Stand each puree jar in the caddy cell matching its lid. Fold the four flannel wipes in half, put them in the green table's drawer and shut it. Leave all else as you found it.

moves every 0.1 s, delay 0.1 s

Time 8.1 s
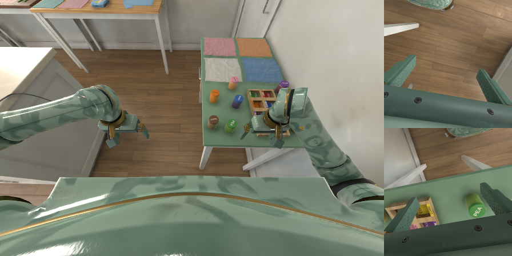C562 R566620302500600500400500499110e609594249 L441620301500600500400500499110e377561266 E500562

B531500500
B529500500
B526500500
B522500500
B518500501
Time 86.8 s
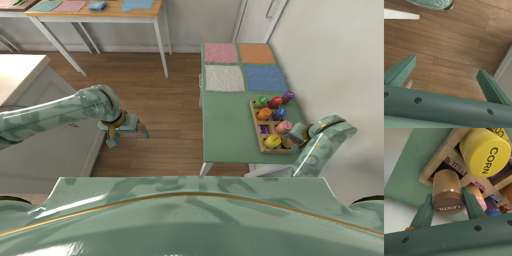C562 R616635306520594527421500561048e568611236 L441620301500600500400500499110e377561268 E500562

hold
R500502499
R500504498
R499506499
R499506499
R500506500
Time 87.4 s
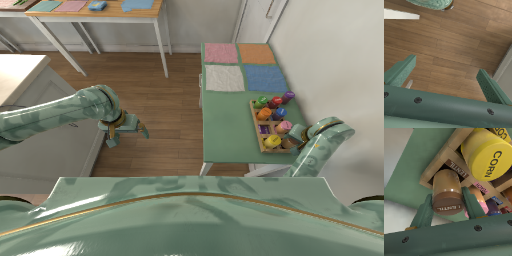C562 R616637306520594527421500561048e566611236 L441620301500600500400500499110e377561268 E500562

R500506500
R500506500
R500506499
R500504499
hold
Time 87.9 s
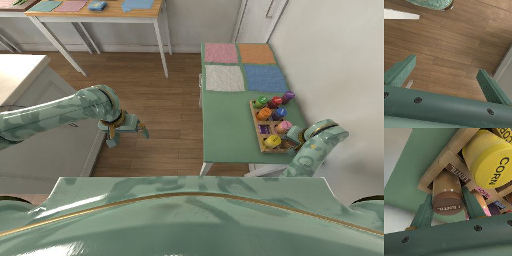C562 R616640306520594527421499561048e564611236 L441620301500600500400500499110e377561268 E500562

hold
R500500500500500500520
hold
hold
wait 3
R500493500
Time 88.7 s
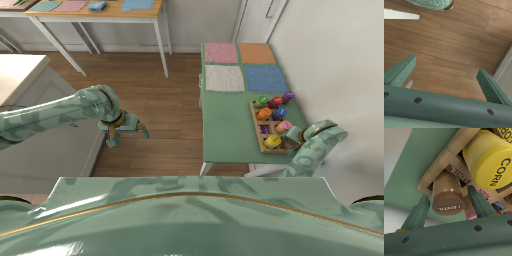C562 R616641306521594527421500561068e563611236 L441620301500600500400500499110e377561268 E500562

R500485500e510500498
R500476500e517499498
R501471500e523498499
R502469506e527497506
R505472514501501500500e528495514
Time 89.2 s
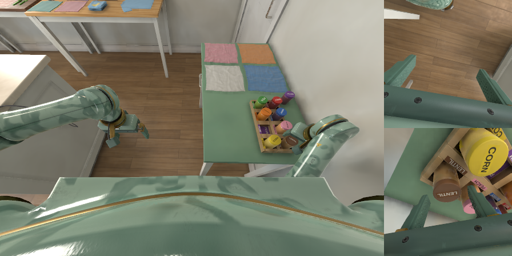C562 R616632306521594527421500561068e570611236 L441620301500600500400500499110e377561268 E500562

R510481530501502499500e521494528
R516491543501502498500e511492541
R518497549502502498500e504490546
R518498551503502499500e501488546
R518498550503503498500e501485546
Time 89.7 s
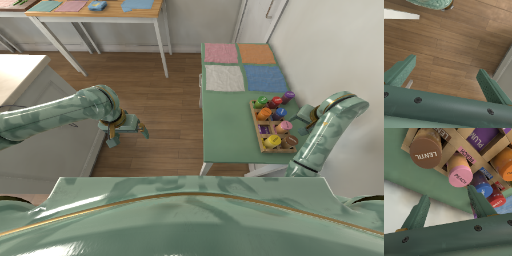C562 R622624322523593528423500563068e578608251 L441620301500600500400500499110e377561268 E500562

R517498550502503498500e501482544
R517498551502502498500e501479543
R518498551503502498500e497474546
R518498550503502498500e495470546
R516498551503502497500e501466542
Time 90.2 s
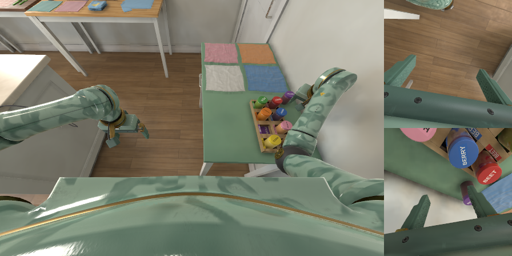C562 R631623348527592530426500567068e579597275 L441620301500600500400500499110e377561268 E500562

R517498551503503497500e505461541
R518498549503503498500e510454539
R513498541503502498500
R509498530
R504499516
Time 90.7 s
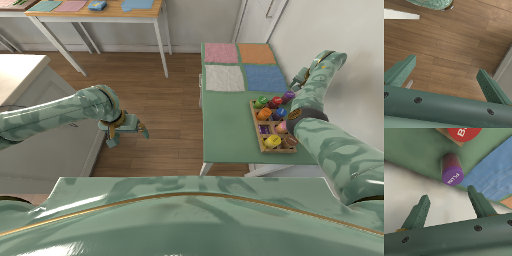C562 R640622373531590531429500570068e583576295 L441620301500600500400500499110e377561267 E500562

hold
hold
hold
hold
hold
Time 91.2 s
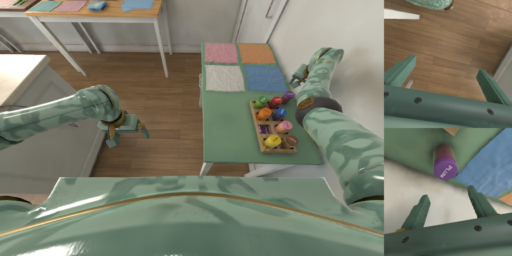C562 R641622377532589532429500570068e586571297 L441620301500600500400500499110e377561268 E500562

R500502500 L500502500
R500509500e492505506 L500509500e499504503
R500517500e487513510 L500517499e498510505
R498526501e486519511 L500524500e498516505
R500527501e490520509 L500526500e499519504
R500523500e491520508 L500522500e499519504
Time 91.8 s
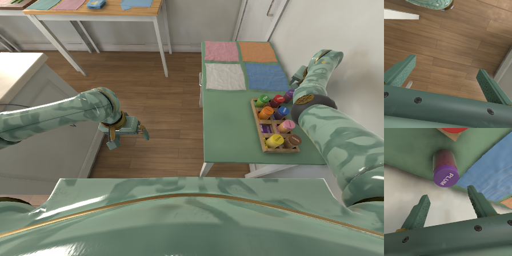C562 R641624376532589532429500570068e582570299 L441621300500600500400500499110e377560268 E500562

R501519499e491521508 L500520499e498518504
R500518499e490521508 L499519499e498518504
R499519500e490520509 L499520500e498518504
R499514500e488518510 L500515500e498517505
Re489511509 L500507500e498510505
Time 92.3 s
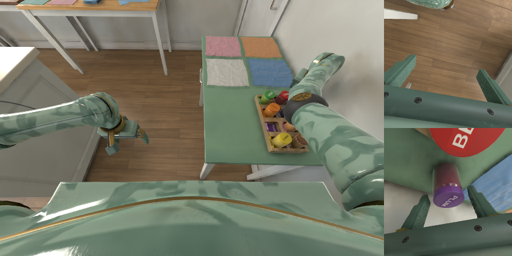C562 R641624372532589532429500570068e577570299 L441622296500600500400500500110e376558266 E500562

L500501499
hold
hold
hold
R500501500500500500460
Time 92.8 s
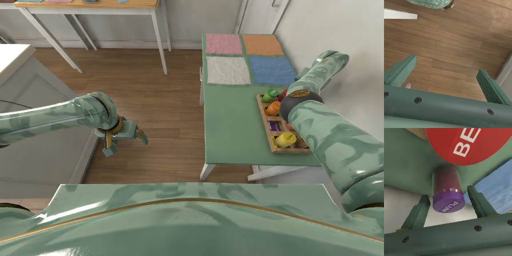C562 R641622371532589532429500570068e574568301 L441620295500600500400500499110e375557266 E500562

R500500500500500500460 L500500500
R501500499500500500460
R501499499500500500490
R501499499500500500490
R500499500500500500490
